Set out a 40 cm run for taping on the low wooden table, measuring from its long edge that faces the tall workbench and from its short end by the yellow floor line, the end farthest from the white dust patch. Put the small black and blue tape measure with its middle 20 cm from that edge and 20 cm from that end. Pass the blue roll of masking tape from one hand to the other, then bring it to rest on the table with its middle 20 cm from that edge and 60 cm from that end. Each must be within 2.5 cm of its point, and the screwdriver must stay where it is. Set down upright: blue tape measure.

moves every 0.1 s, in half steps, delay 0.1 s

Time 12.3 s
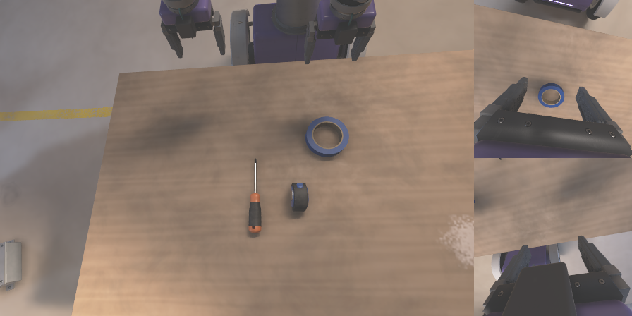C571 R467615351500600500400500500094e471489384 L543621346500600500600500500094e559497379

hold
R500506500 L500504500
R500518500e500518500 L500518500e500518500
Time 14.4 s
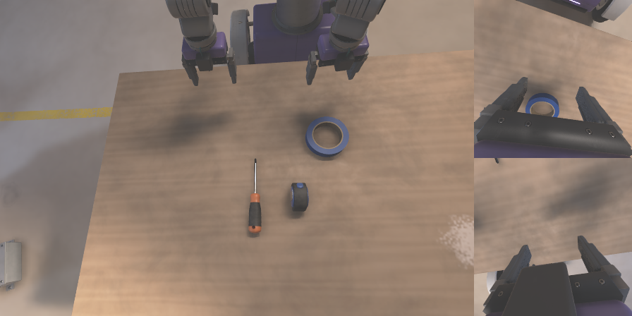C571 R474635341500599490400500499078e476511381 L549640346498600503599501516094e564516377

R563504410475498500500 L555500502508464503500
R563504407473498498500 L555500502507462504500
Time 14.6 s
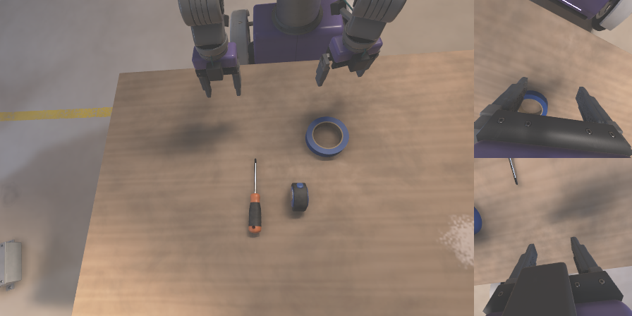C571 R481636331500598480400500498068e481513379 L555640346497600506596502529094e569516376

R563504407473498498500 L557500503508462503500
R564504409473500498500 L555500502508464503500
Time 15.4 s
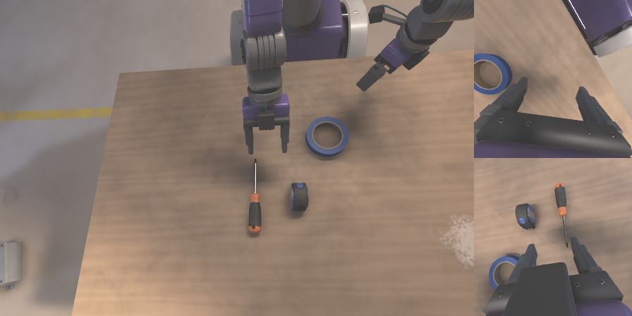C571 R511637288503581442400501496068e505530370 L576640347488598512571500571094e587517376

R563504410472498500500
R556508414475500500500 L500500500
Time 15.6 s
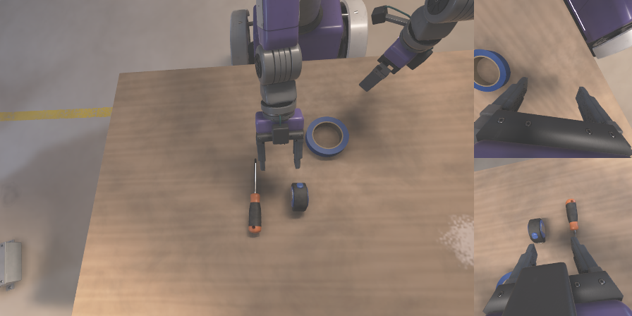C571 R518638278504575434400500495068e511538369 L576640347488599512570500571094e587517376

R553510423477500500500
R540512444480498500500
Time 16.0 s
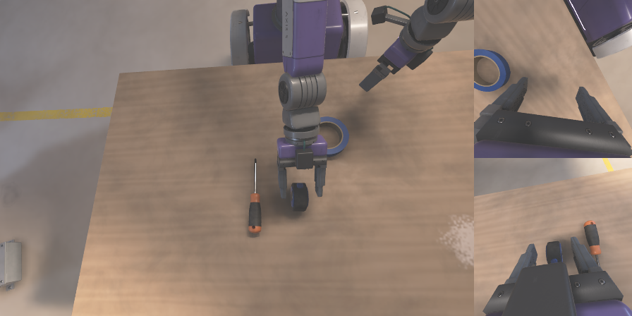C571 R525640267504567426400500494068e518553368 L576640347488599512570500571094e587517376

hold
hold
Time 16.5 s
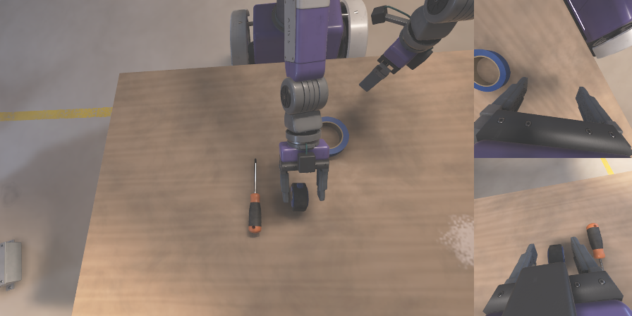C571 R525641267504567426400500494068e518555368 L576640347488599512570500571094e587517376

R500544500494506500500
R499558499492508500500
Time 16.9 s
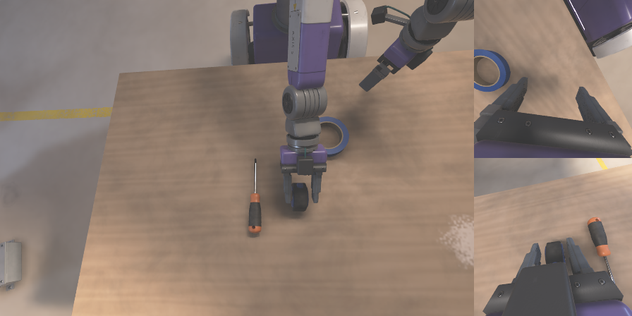C571 R525651267500564423400500499052e522569371 L576640347488599512570500571094e587517376

R500540500
R500528500
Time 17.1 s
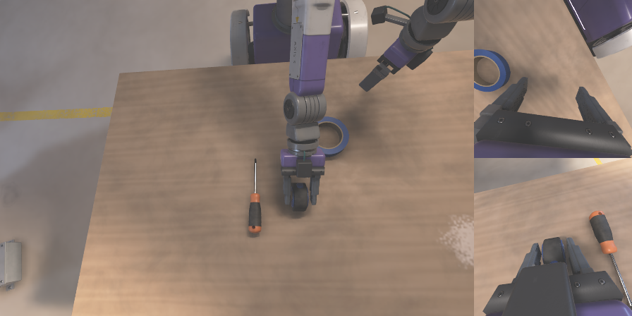C571 R525657267500563423400500501052e522575372 L576640347488599512570500571094e587517376

R500514500
hold
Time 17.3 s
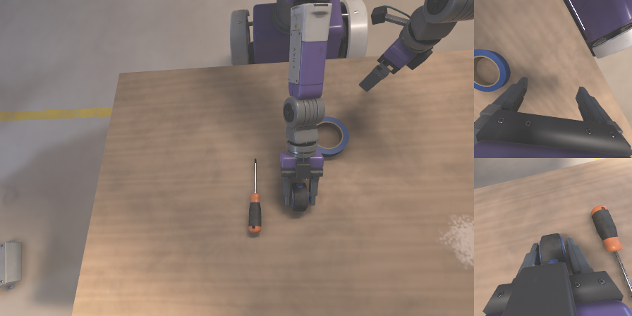C571 R525659267500563423400500500052e521577372 L576640347488599512570500571094e587517376

hold
R500500500500500500460
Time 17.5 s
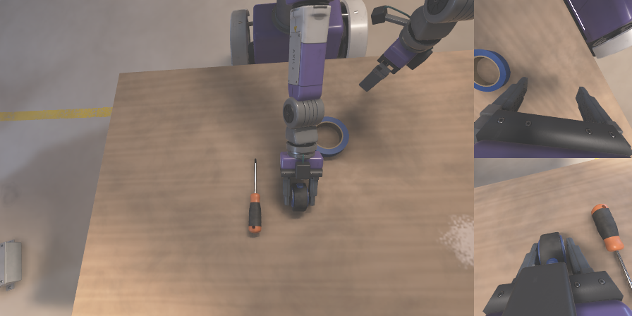C571 R525659267500563422400500500052e521577372 L576640347488599512570500571094e587517376

R500500500500500500460
R500500500500500500460
hold
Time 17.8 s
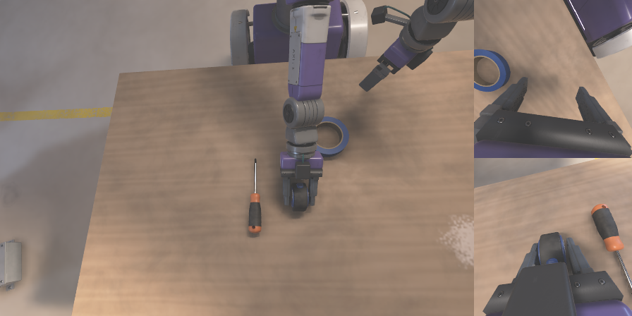C571 R525659267500563422400500500036e521577372 L576640347488599512570500571094e587517376

R500500500500500500460
R500500500500500500490
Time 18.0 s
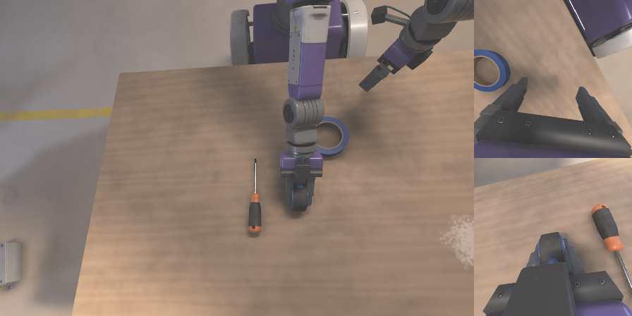C571 R525659267500563422400500500036e521577372 L576640347488599512570500571094e587517376

R500496500500500500490
R496478501500500500490
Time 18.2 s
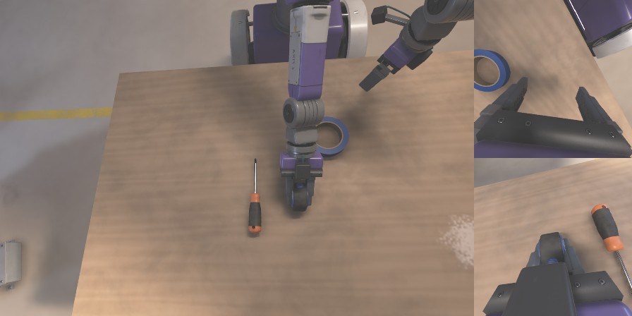C571 R525659267499563423400500501036e521577372 L576640347488599512570500571094e587517376

R494458503
R489450506
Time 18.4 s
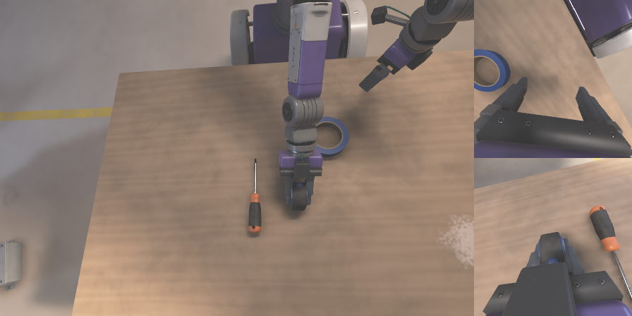C571 R524655267499563422400500501036e522571371 L576640347488599512570500571094e587517376

R483458511
R489474508
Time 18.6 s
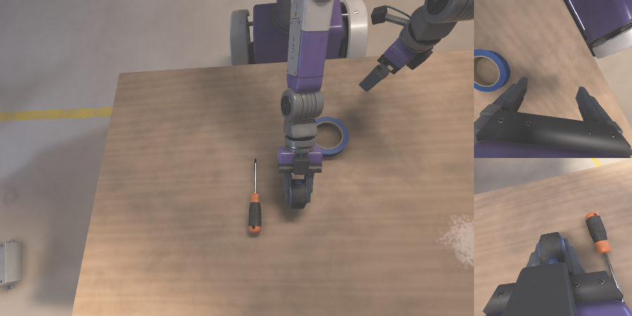C571 R522650268500563422400500500036e522564370 L576640347488599512570500571094e587517376

R497490503
hold
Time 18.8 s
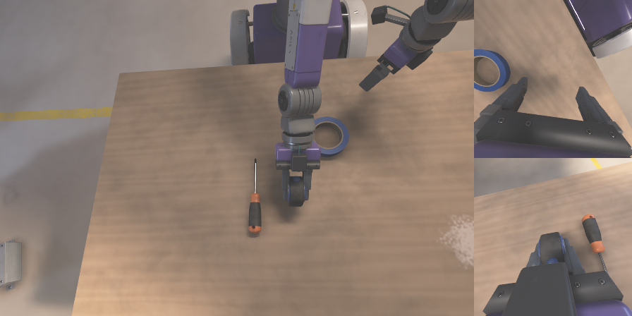C571 R522649269500563423400500500036e522562370 L576640347488599512570500571094e587517376

hold
R487494507 L499500499500498503460
R472492517499502499500 L496502496500496503460
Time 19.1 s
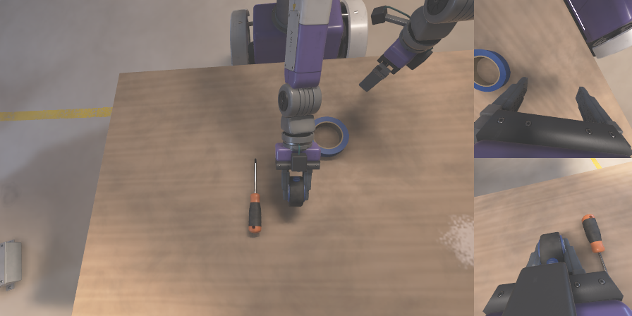C571 R521649269499563423400500501036e522561370 L576640347487598512570500571094e587517376

R450488529499506499500 L490502493501494504460
R429486542500510500500 L486504489503490506500
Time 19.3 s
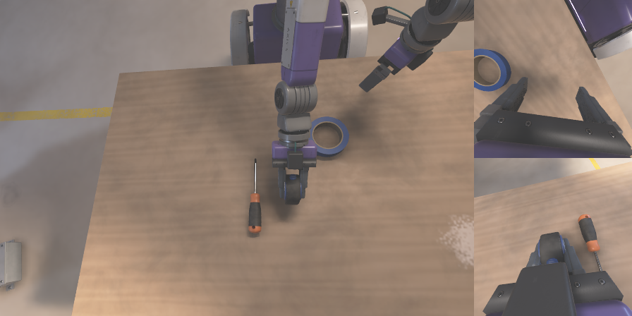C571 R516648272498563422400500503036e520556369 L575641346486598512569501573092e587518375

R418486550500510500500 L483504486504486507460
R412490553500510500500e476456496 L479506484503484509473
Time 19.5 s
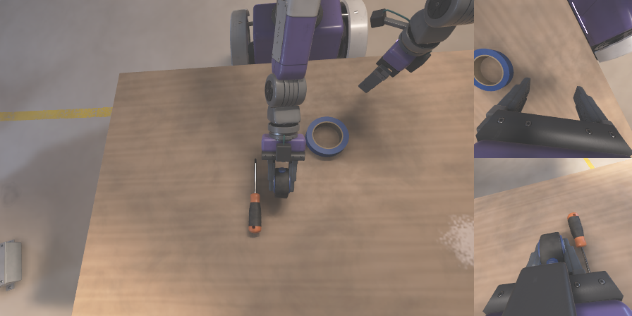C571 R507646278495563422400500506036e518550369 L573641344482598513565501576063e588519374

R408496552500512500500 L476506481504482510500
R408498552501512501500 L476506479504480510500
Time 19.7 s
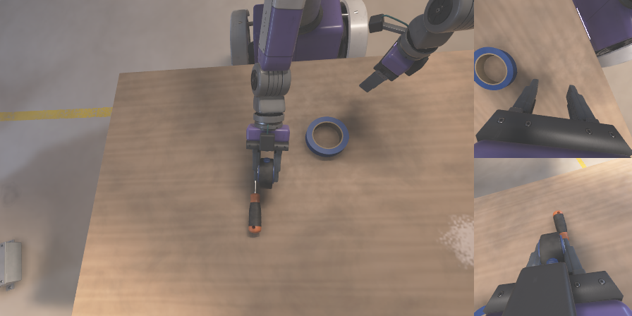C571 R499646282493563422400501509036e515546368 L571642343479597513561502579050e589521373

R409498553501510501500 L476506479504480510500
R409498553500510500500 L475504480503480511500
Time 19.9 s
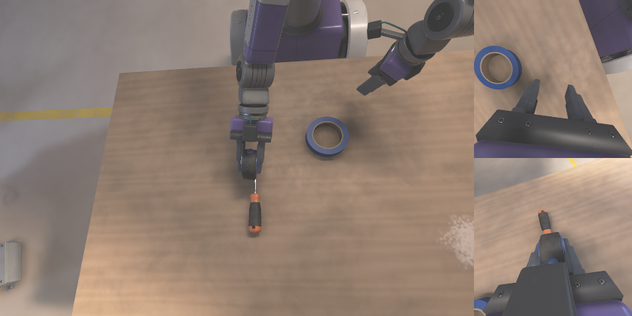C571 R489646288489563423401500514036e511543367 L569642341475596513554503584050e589523372

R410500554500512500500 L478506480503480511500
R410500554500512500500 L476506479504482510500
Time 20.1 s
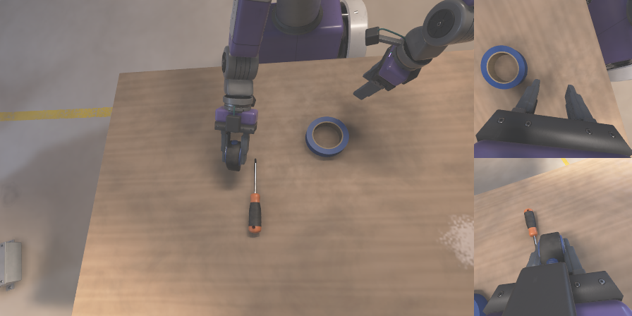C571 R479645294486563423402500518036e506541367 L566643338470594512548504588050e591525372

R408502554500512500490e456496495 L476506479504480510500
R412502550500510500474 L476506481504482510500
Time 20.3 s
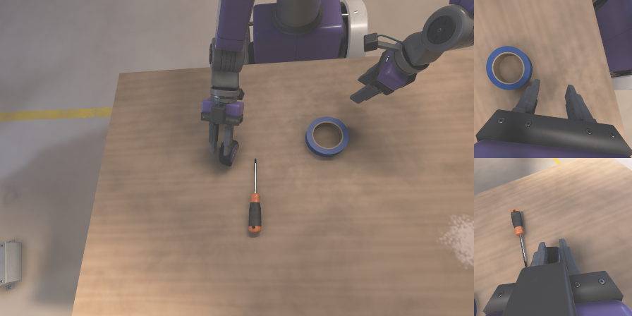C571 R470645300483563424402500522026e501540366 L563644336465593511541504591050e591528371

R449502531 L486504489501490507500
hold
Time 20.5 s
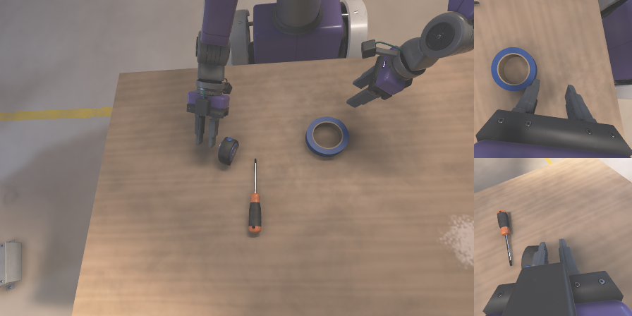C571 R461645305480563425403500525011e497540366 L561644334461592511535504593050e592529370

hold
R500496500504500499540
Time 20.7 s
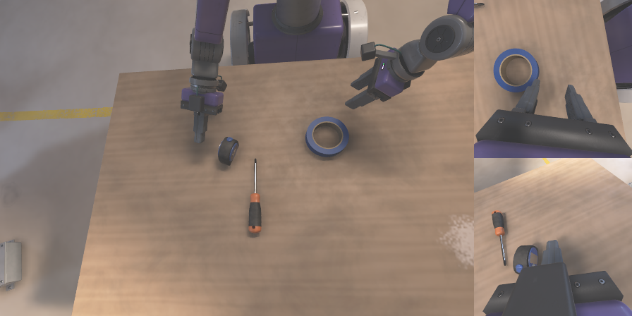C571 R460645305481563425403500525000e497540366 L561644334461591510535505594050e592529370

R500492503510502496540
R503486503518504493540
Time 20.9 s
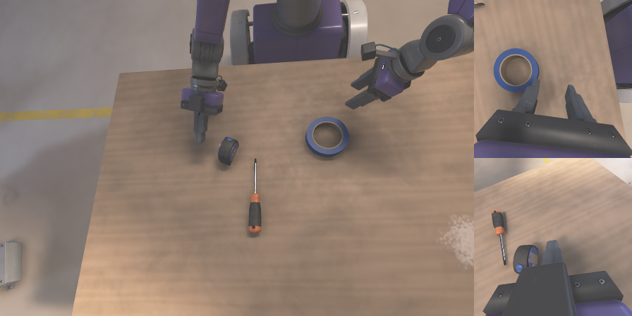C571 R460645305481565426403501525000e496538367 L561644334461591510535505594050e592529370

R508482500526504492540 L500500500
R516484499530504490540
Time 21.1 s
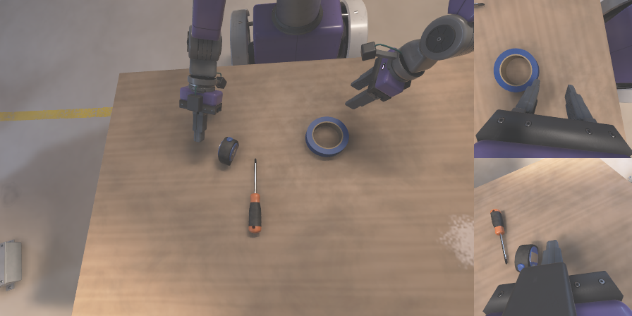C571 R461643306482573434404501527003e494532368 L561644334461591510535505594050e592529370

R523488497533504490540
R527494493533504490540
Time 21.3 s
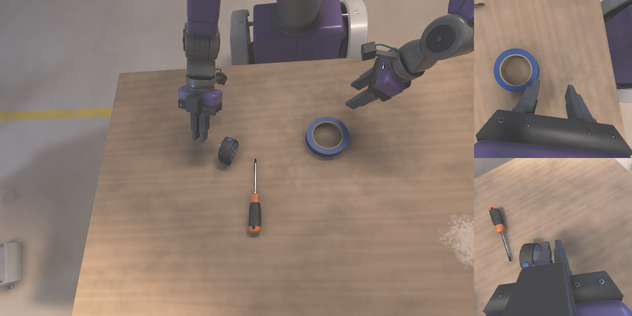C571 R463642306484579441404502529024e491528370 L561644334461591510535505594050e592529370

R527498493534504489536
R530502493534504489500
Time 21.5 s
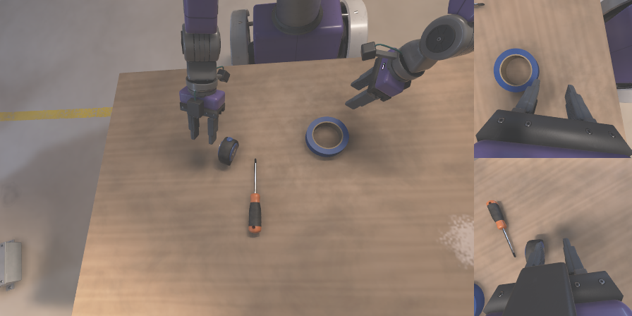C571 R466641305486586451405502530053e486527370 L561644334461591510535505594050e592529370

R530502493533504490500
R533504496534506489500
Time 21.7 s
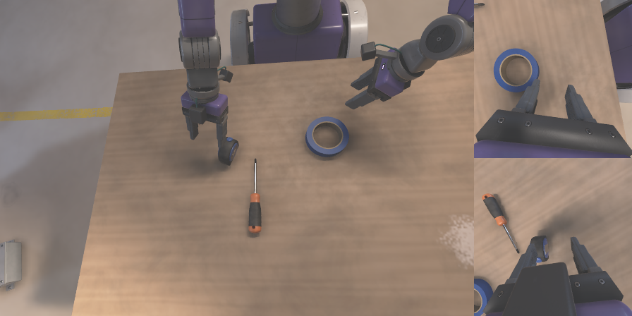C571 R469641304489592463405501532068e482528370 L561644334461592510535505594050e592529370

R531504497534506489500
R530502496531504489500
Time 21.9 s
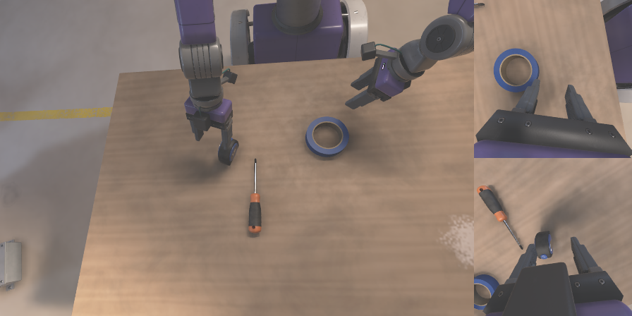C571 R473642303492597475406501534068e480532369 L561644334461592510535505594050e592529370

R528500495527504490500
R520502497521502493500
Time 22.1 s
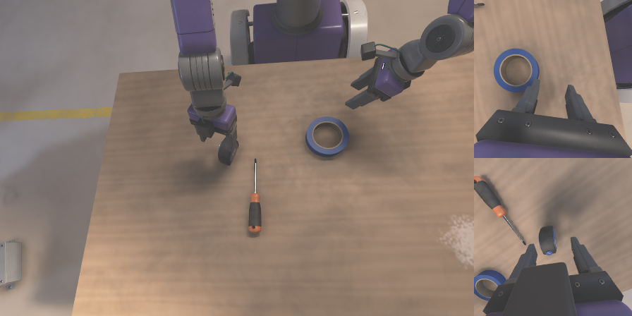C571 R476642303495599486407501536068e480537368 L561644334461592510535505594050e592529370

R513502499514502494500
hold
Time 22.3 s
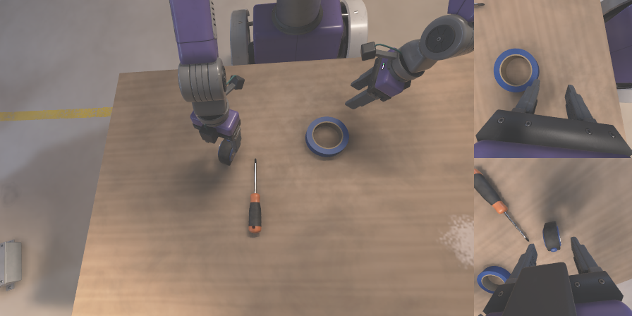C571 R478642302498600494407500537068e480540367 L561644334461592510535505594050e592529370

R501500501
hold
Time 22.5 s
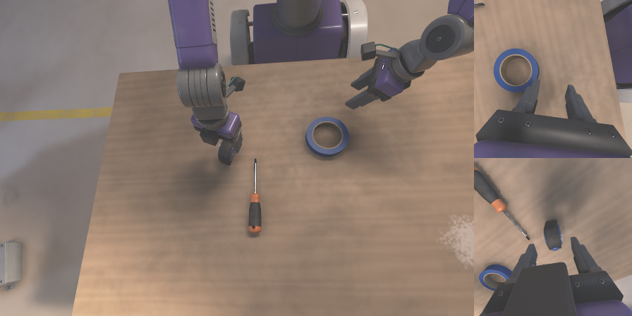C571 R478642303498600495407500537068e480541367 L561644334461592510535505594050e592529370

hold
R499510499501498501500
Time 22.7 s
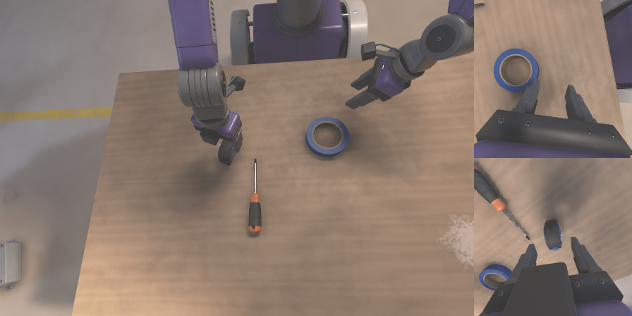C571 R478642303498600495407500537068e480540367 L561644334461592510535505594050e592529370

R499524499
R499546499500498500500
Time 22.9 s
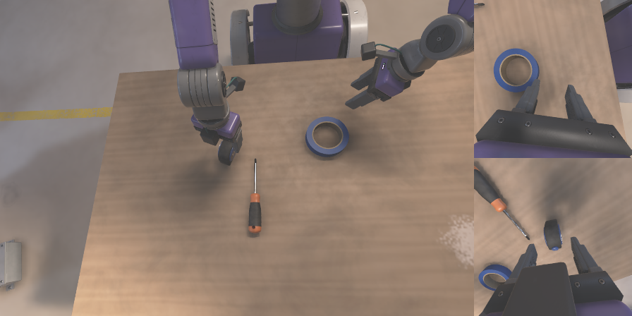C571 R478643302498600495407500536068e480543367 L561644334461591510535505594050e592529370

R499560499499496499500
R500562500
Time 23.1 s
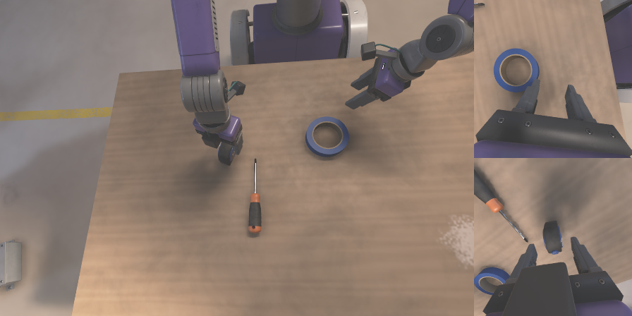C571 R478649302498600495407500536068e480548366 L561644334461592510535505594050e592529370

R500554500
R500540500
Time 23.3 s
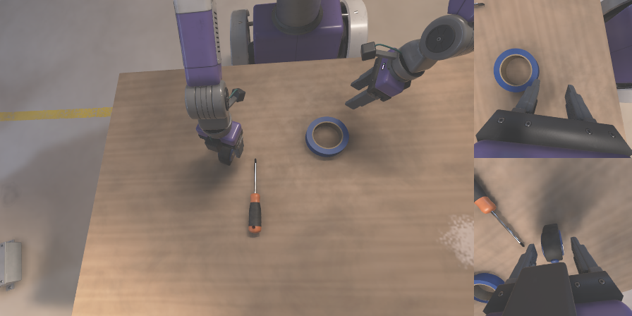C571 R478656302499600495406500535068e480554365 L561644334461592510535505594050e592529370

R500526500
R500512500
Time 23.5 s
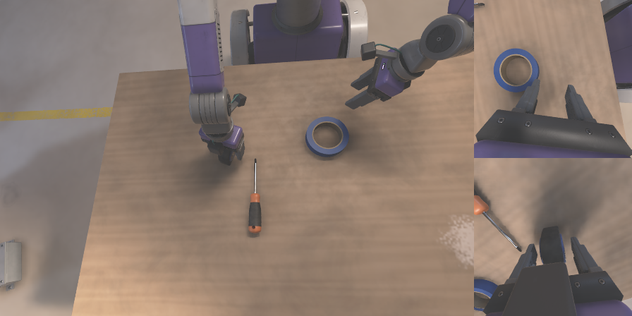C571 R478660302499600495406500535068e481557365 L561644334461592510535505594050e592529370

hold
hold
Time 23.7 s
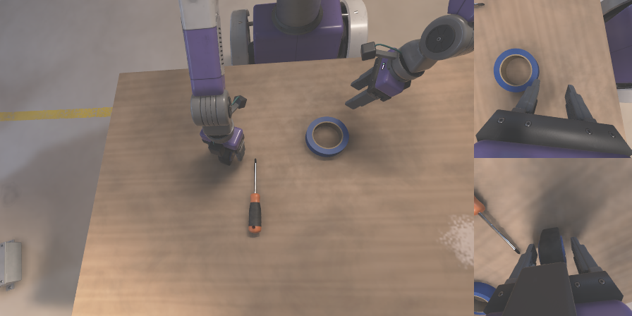C571 R478661302499600495406500535068e481557365 L561644334461592510535505594050e592529370

R501500499500500500460
R501500499500500500460
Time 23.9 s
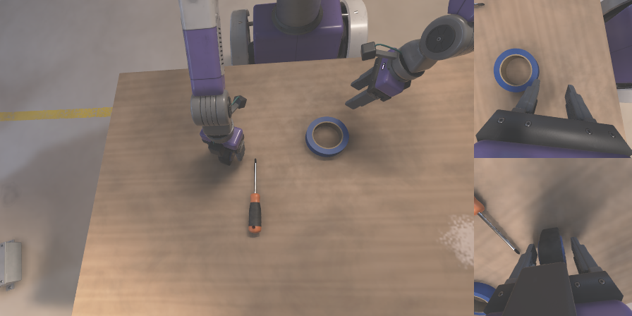C571 R478661302499600495406500535068e481557365 L561644334461592510535505594050e592529370

R500500500500500500460
hold
